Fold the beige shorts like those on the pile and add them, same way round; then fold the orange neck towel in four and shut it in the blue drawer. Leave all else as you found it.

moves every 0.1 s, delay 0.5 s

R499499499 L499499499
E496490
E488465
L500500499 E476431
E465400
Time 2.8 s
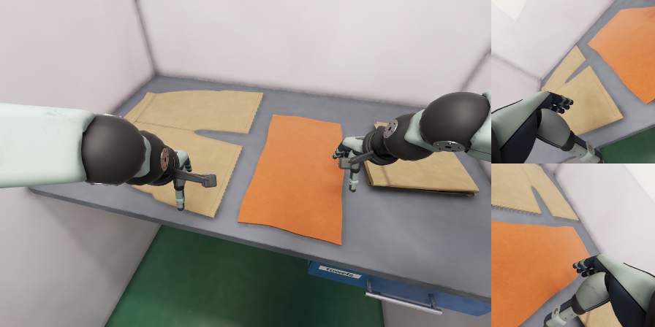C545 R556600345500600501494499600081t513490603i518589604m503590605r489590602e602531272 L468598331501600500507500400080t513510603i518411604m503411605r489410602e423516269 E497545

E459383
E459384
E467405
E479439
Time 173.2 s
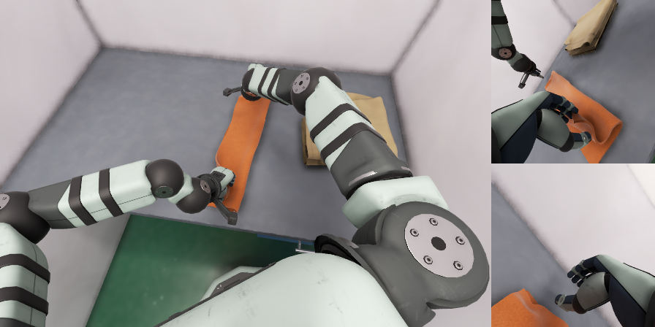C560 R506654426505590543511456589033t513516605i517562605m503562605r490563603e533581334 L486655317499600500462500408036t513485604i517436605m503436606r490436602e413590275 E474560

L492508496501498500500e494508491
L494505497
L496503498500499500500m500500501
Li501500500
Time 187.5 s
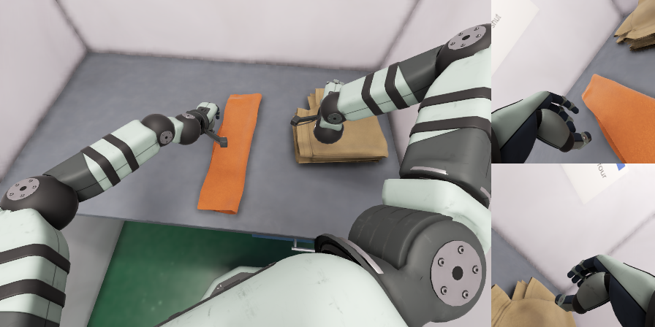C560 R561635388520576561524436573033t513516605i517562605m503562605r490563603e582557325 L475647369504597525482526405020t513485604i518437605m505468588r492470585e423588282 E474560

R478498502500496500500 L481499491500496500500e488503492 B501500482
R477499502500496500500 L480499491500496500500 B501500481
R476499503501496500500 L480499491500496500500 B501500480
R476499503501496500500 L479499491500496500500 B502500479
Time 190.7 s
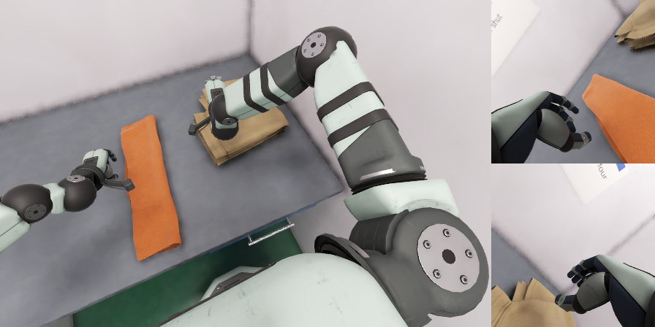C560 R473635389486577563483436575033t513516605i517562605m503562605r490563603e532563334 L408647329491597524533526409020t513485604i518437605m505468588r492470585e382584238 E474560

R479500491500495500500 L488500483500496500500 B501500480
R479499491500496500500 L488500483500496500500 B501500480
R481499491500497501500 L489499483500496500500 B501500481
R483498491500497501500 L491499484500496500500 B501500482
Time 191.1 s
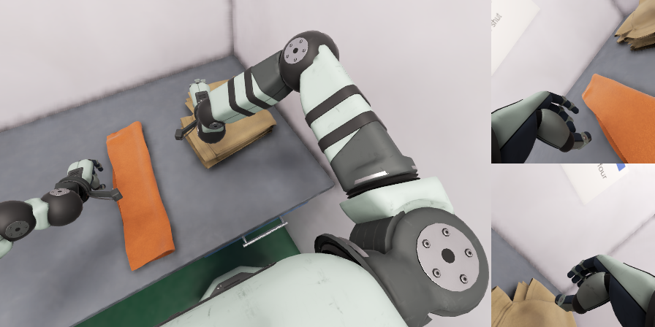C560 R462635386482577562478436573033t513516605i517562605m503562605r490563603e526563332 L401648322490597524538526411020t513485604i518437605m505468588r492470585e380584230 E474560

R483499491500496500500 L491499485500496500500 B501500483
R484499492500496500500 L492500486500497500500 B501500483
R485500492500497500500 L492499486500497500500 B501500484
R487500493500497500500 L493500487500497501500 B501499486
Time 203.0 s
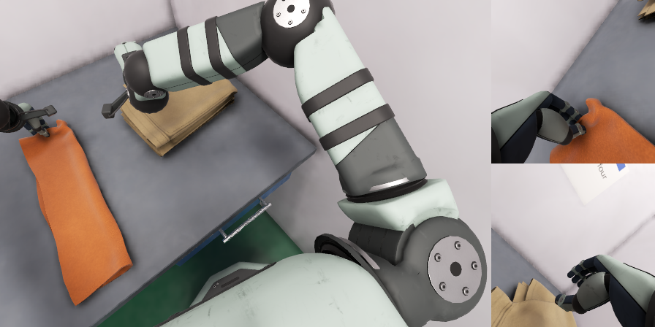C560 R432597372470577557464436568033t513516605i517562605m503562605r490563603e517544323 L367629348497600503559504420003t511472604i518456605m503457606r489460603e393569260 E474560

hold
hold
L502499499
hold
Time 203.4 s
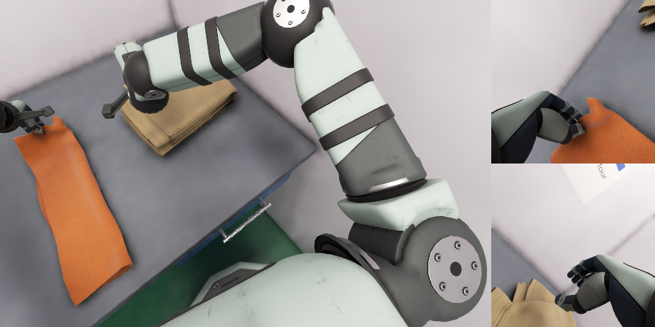C560 R432597372470577557464436568033t513516605i517562605m503562605r490563603e517544324 L368624347494599508559510420003t511472604i518456605m503457607r489460603e390568255 E474560

L502497498501499501500
L503494496502499502500
L504490494503500502500
L506486492504501503500
L507483491505500504500
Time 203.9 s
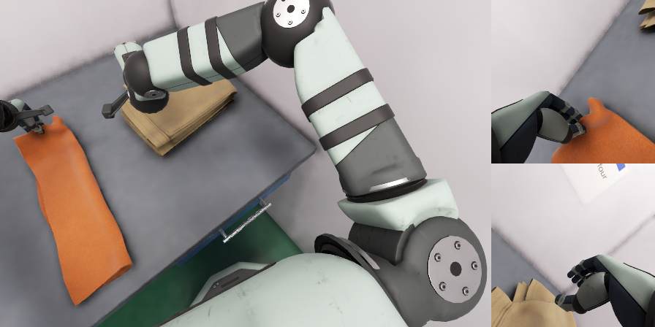C560 R432597372470577557464436568033t513516605i517562605m503562605r490563603e517544324 L368624347494599508559510420003t511472605i518456606m504457607r489460603e389568255 E474560

L507483492506500504500
L506486493505500503500
L505490494503500502500
L503494497
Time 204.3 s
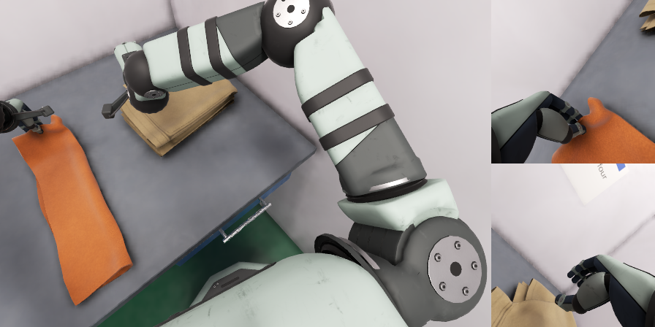C560 R432597372470577557464436568033t513516605i517562605m503562605r490563603e517544324 L369622345492599510559513420003t511472605i518456606m504457607r489460603e388567253 E474560

L502497499501500501500
hold
hold
Lm502518490
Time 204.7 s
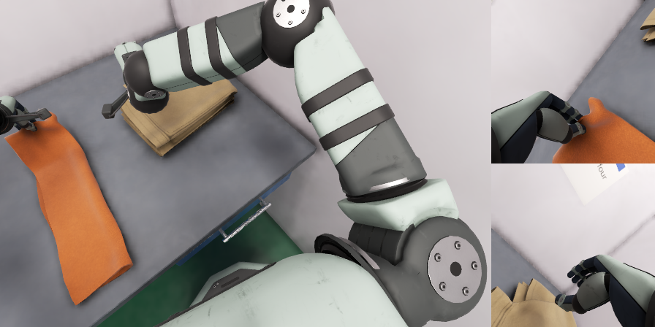C560 R432597372470577557464436568033t513516605i517562605m503562605r490563603e517544324 L371615343487598518558522422003t511471605i518456606m504456607r489460603e385566247 E474560

hold
L502499500
L503499500i497526486
hold
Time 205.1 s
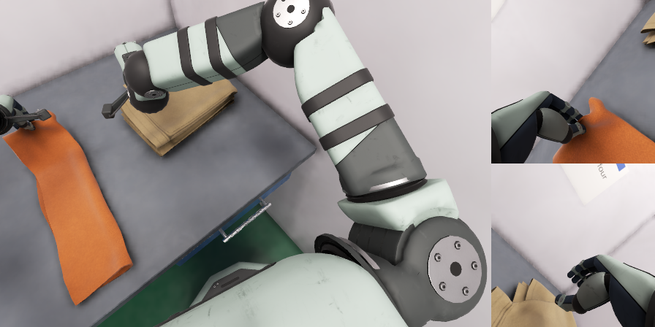C560 R432597372470577557464436568033t513516605i517562605m503562605r490563603e517544324 L372614342486597519558524422003t511471605i518456606m504456607r489460603e385565246 E474560

hold
Lt508456473i497526485
hold
E507497
Lm503518489 E529489
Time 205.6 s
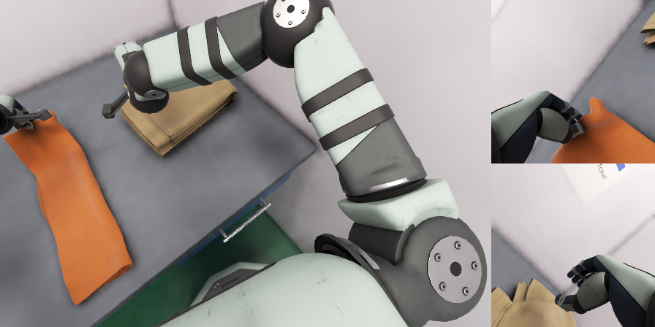C560 R432597372470577557464436568033t513516605i517562605m503562605r490563603e517544324 L372614342486597519558524422002t511472605i518456606m502457607r489460603e385565246 E474560

E561478
E590467
E604462
E596465
E568475
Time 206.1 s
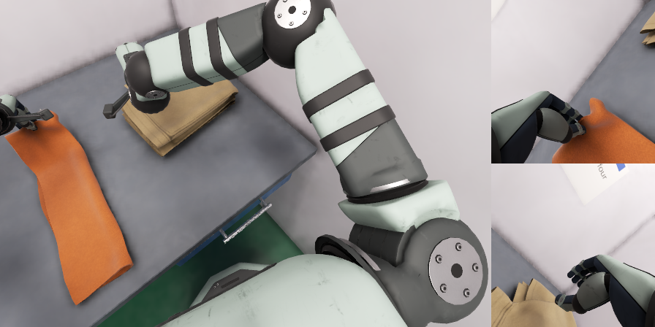C560 R433597373470577557465436568033t513516605i517562605m503562605r490563603e518544323 L373614344486597520557524421002t511472605i518456606m502457607r489460603e385565247 E475560

hold
hold
hold
hold
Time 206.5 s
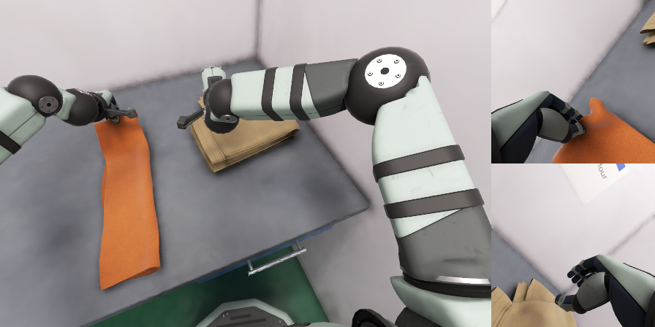C553 R486599386492577564491436576033t513516605i517562605m503562605r490563603e548546310 L419616379494597523526524406002t511472605i518456606m503457607r489460603e396567285 E495552

hold
hold
hold
B496499500
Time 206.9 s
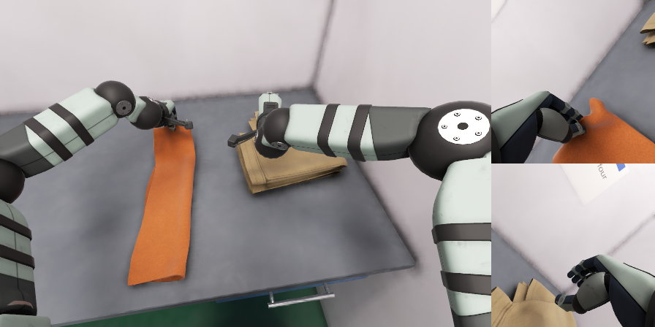C549 R512601385503577564504436577033t513516605i517562605m503562605r490563603e560547300 L446617391498597524509524403002t511472605i518456606m503457607r489460603e407569302 E505549

B488498500
B477497500
B466495500
B455494500
B447492500
B440492500
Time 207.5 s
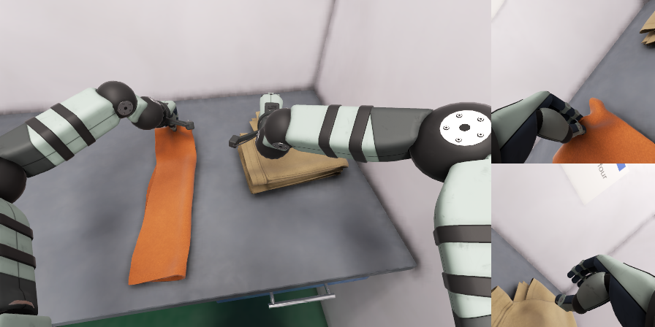C549 R513601385504577564505436577033t513516605i517562605m503562605r490563603e561547299 L447618391498597524509524403002t511472605i518456606m503457607r489460603e407568302 E506549

B436491500
B433490500
L501499499 B432490500
B433490500
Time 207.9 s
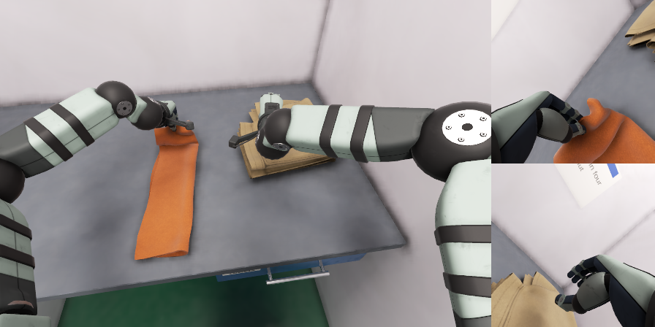C549 R513600384504577564505436577033t513516605i517562605m503562605r490563603e561547301 L447617390498597524509524403002t511472605i518456606m503457607r489460603e407568304 E506549

B436491500
B441491500
B449493500
B457494500
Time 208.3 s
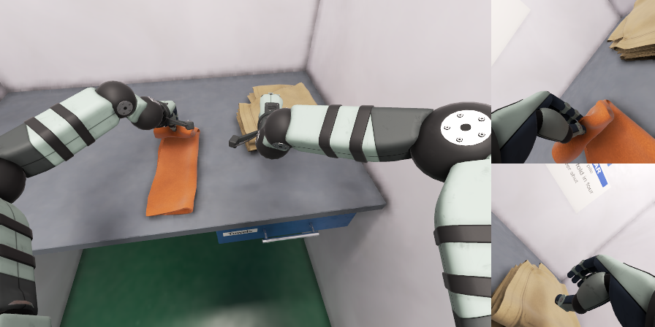C549 R513600385504577564505436577033t513516605i517562605m503562605r490563603e561547303 L447617391498597524509524403002t511472605i518456606m503457607r489460603e407568306 E506549

B467495500
B477496500
B489498500
hold
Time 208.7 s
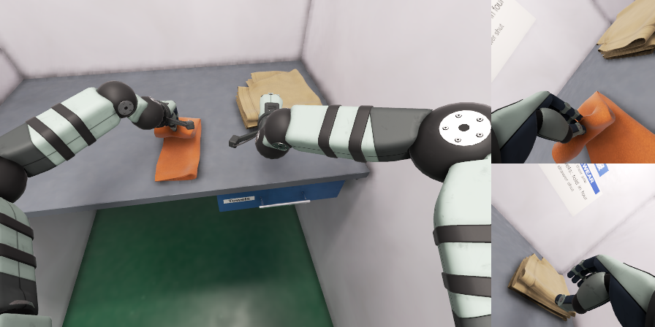C549 R513600386504577564505436576033t513516605i517562605m503562605r490563603e561547303 L447617391498597524509524403002t511472605i518456606m503457607r489460603e407569306 E506549

hold
hold
hold
hold
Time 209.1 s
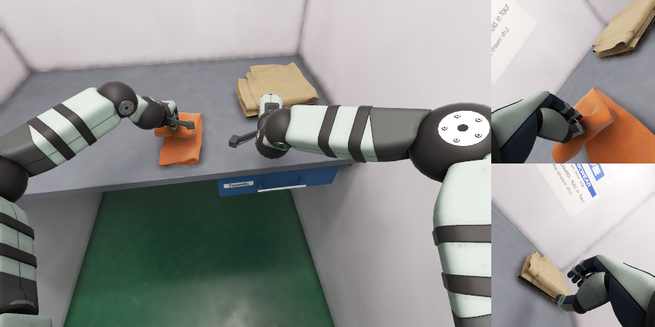C549 R513600386504577564505436576033t513516605i517562605m503562605r490563603e561547301 L447617392498597524508524403002t511472605i518456606m503457607r489460603e408569304 E506549

hold
L501499499
hold
hold
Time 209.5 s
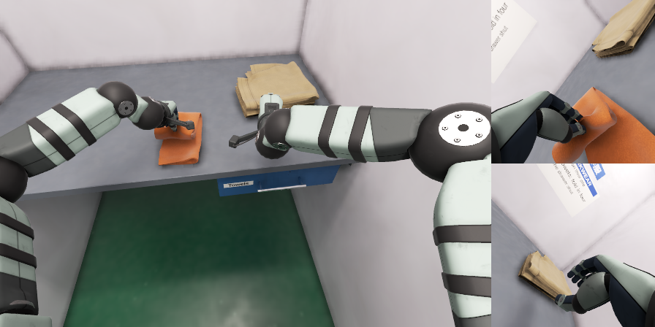C549 R513601385504577564505436577033t513516605i517562605m503562605r490563603e561547299 L447618391498597524509524403002t511472605i518456606m503457607r489460603e408569302 E506549

hold
L501499497502500500500
L501500497504500500500
L501501496506500501500
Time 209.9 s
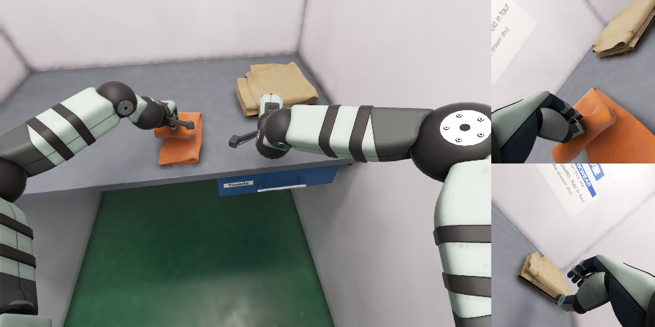C549 R513601385504577564505436577033t513516605i517562605m503562605r490563603e561547300 L447617391498597524509524403002t511472605i518456606m503457607r489460603e407569302 E506549

L501502495508500501500
L501503494510500501500
L501503494511500501500
L501503493511500501500
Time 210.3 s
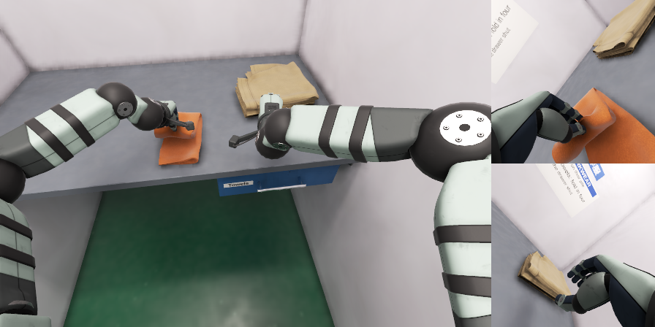C549 R513601385504577564505436577033t513516605i517562605m503562605r490563603e561547300 L447617391498597526509526404002t511472605i518456606m503457607r489460603e407569302 E506549

L501504493511500501500r500502499
L502504493511500501500
L502504493511500501500
L502504493511500501500
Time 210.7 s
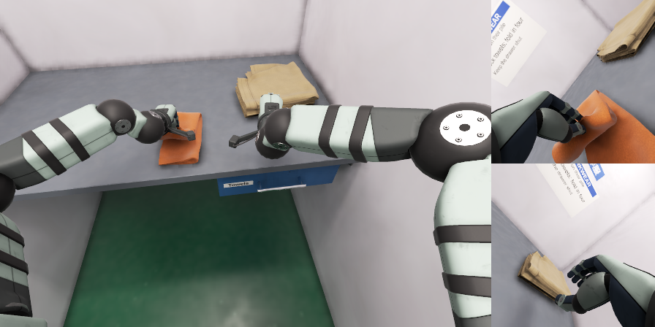C549 R513601385504577564505436577033t513516605i517562605m503562605r490563603e561547300 L447618390496593537508537408002t511471605i518456606m503457608r489460603e403571299 E506549

L502505493512501501500
L502505494512501500500
L501505494512500500500
L502505493512500500500
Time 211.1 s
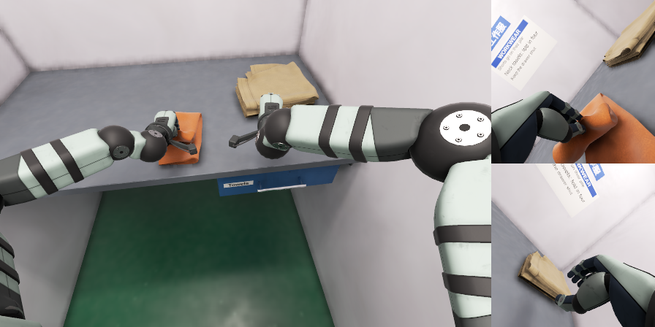C549 R513601385504577564505436577033t513516605i517562605m503562605r490563603e561547300 L447620388495586551507551415002t511471605i518456606m503456608r489460603e399574296 E506549

L502505493512500501500e512507511
L501505494512500501500
L501506493511500501500
L501506494510500500500
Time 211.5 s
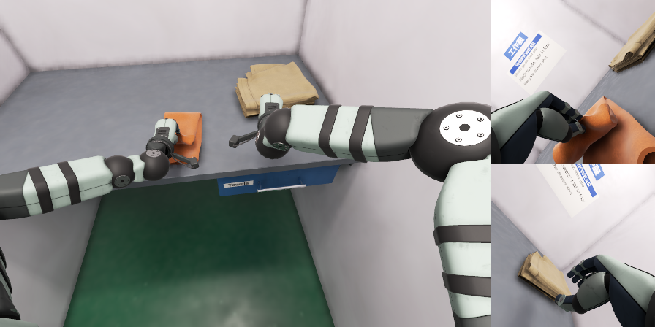C549 R513601385504577564505436577033t513516605i517562605m503562605r490563603e561547300 L448622386495577564506564424002t511471605i518456606m503456608r489460603e397576294 E506549

L502504494509500500500
L502503495507500500500
L501501496505499500500
L501500498503499500500
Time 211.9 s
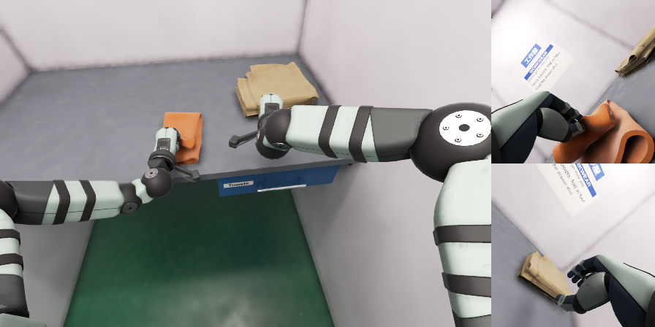C549 R513601385504577564505436577033t513516605i517562605m503562605r490563603e561547300 L448625383493566575505575435002t511470605i518456606m503456608r489460603e401578297 E506549

hold
hold
L501499498
hold
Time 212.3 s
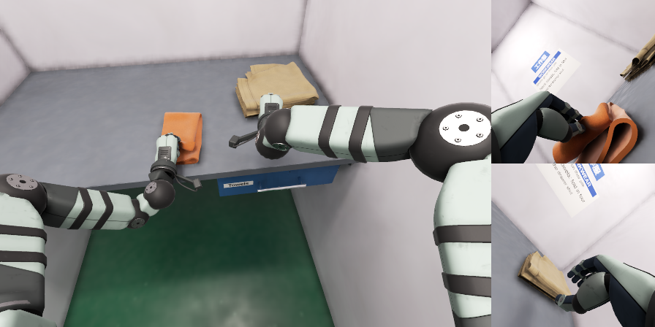C549 R513601385504577564505436577033t513516605i517562605m503562605r490563603e561547300 L448627382493557582505582443002t511470605i518456606m503456608r489460603e407582302 E506549

hold
L501499498499500500500t508458474
L501498497498500500500t506468484i498517492m501511493r500496500
L501497496498500500500t503492497i499496500m500494498r499486500
L501498496498500500500t502511500i499488499m501486498r500482501
L501498495496500500500t503514500i500486498m501484497r500483500
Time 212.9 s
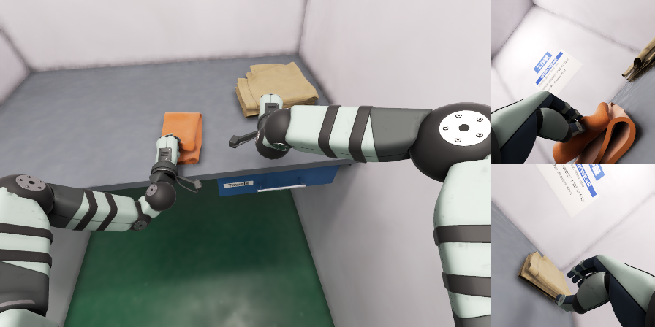C549 R513601385504577564505436577033t513516605i517562605m503562605r490563603e561547300 L448627382492556583505583444001t511470605i518456606m503456608r489460603e409584303 E506549

L502498494493500499500t502517500i500484498m502486498r501490499
L502498493492500499500t500508500i500491500m501494499r501495499
L501497493492500500500t500502500i500497501
L501498493492501500500m500501500
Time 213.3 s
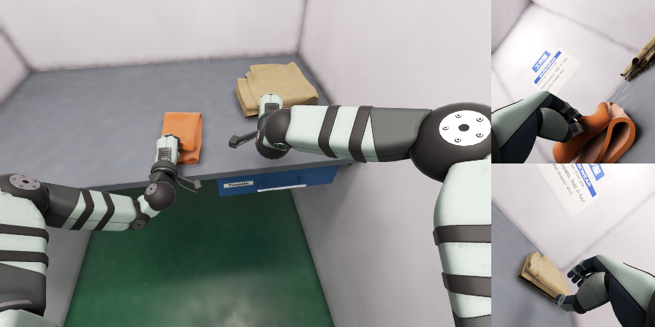C549 R513601385504577564505436577033t513516605i517562605m503562605r490563603e561547300 L448627381493558581505581442005t511469604i518452607m501452607r488453603e408582302 E506549

L502498493492500499500
L502497492491500499500t500499500
L502496491491500499500
L503496490490501499500
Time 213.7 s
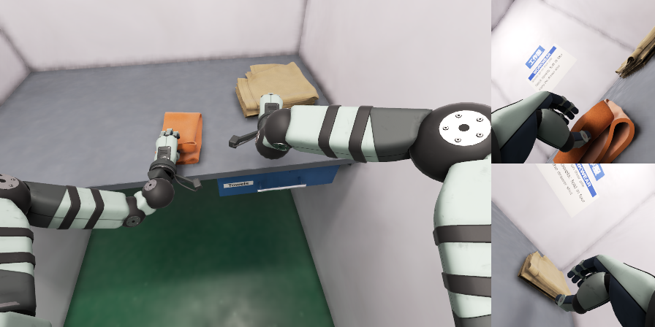C549 R513601385504577564505436577033t513516605i517562605m503562605r490563603e561547300 L448627379493566575506576435034t513484604i517437605m504438605r489439602e404579300 E506549

L502497490490501500500
L502497490490500500500
L501497491490500500500
L501494492489500500500
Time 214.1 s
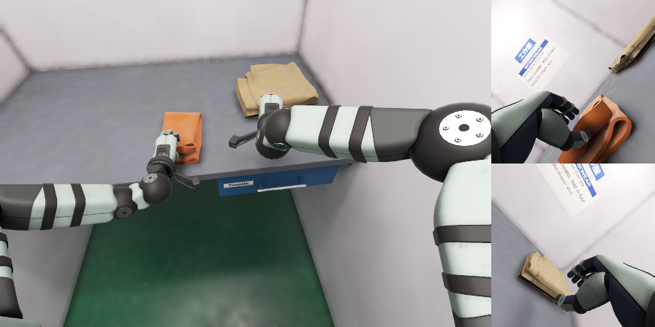C549 R513601385504577564505436577033t513516605i517562605m503562605r490563603e561547300 L449626376494574567507567426032t513483604i517439606m503438605r489439602e398576295 E506549

L499491492488500500500
L499490492487500499500
L499490493488499499500
L500493495492499500500
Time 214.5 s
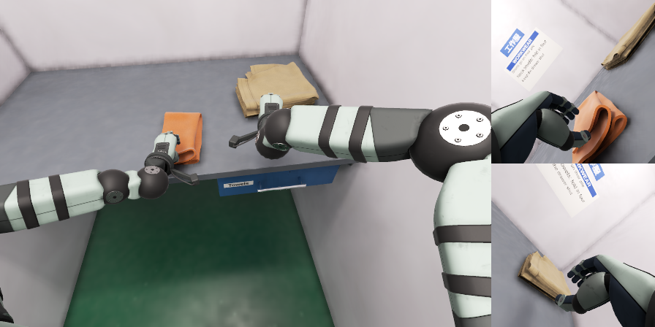C549 R513601385504577564505436577033t513516605i517562605m503562605r490563603e561547300 L450625373496583556507556418031t513483604i517439606m503438605r489439602e393577290 E506549

hold
hold
hold
R503500493t500498500i500502500m500503500r500502500
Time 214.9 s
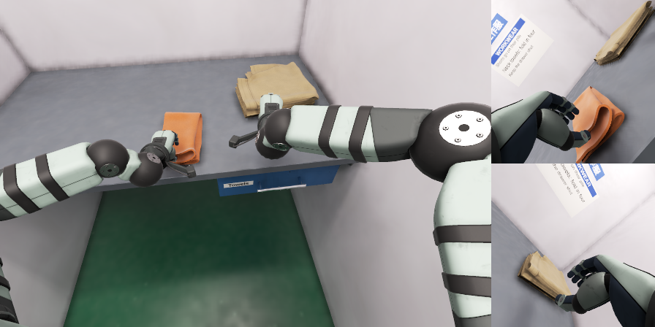C549 R513601385504577564505436577033t513516605i517562605m503562605r490563603e561547300 L450622369497591542508542410031t513483604i517439606m503438605r489439602e394576291 E506549

R505502487501499500500
R507505481i500502500m500502500
R509508476502499500500
R510510473502499500500
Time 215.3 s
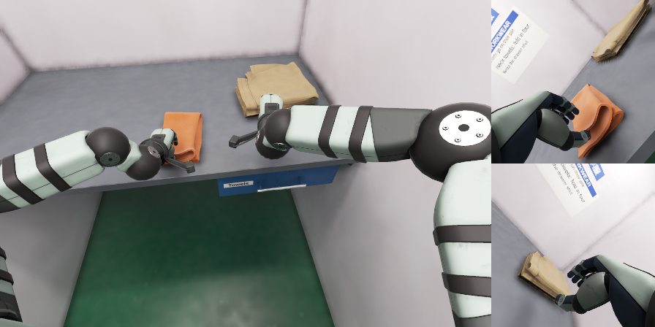C549 R513601385504577564505436577033t513516605i517562605m503562605r490563603e561547300 L450621369497593538508538408031t513483604i517439606m503438605r489439602e396574293 E506549

R511512472502499500500
R511514472502499500500
R511516473502498500500
R511517475502498500500
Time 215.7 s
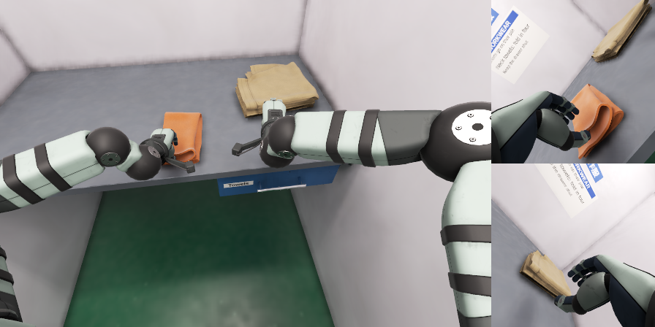C549 R515602380503576565504435576037t513515605i517564605m503565605r490564603e563547299 L450621369497593538508538408031t513483604i517439606m503438605r489439602e396574293 E506549

R511518477
R511519477502498500500
R511521477503497500500
R512524477503497500500
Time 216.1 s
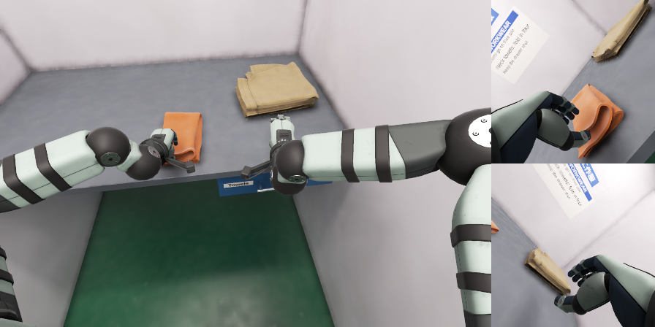C549 R520608369502574567502433574037t513515605i517564605m503565605r490564603e569548299 L449621369497593538508538408031t513483604i517439606m503438605r489439602e396574293 E506549

R512527478503498500500
R511528481503498500500
R510528484503497500500
R509528488503497500500
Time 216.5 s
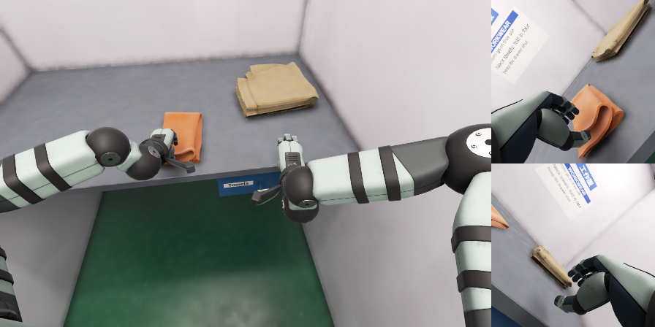C549 R524616360500572570500430572037t513515605i517564605m503565605r490564603e573555300 L449621369497593538508538408031t513483604i517439606m503438605r489439602e396574293 E506549

R508529492502497500500
R507530496502497500500
R506531500503497500500
R506532502503498500500
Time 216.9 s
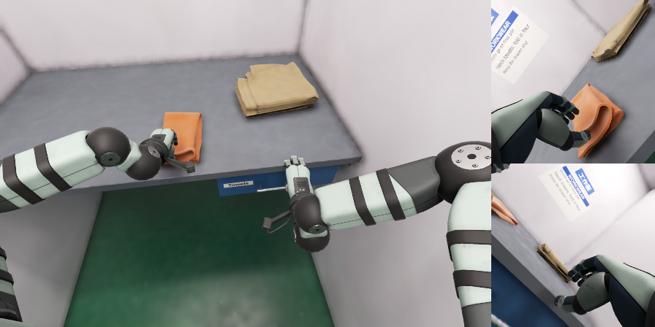C549 R528626353498569572498428569037t513515605i517564605m503565605r489564603e576563301 L449621369497593538508538408031t513483604i517439606m503438605r489439602e395574293 E506549

R506532503503498500500
R504530506503498500500
R502526509502498500500
R501521513502498500500
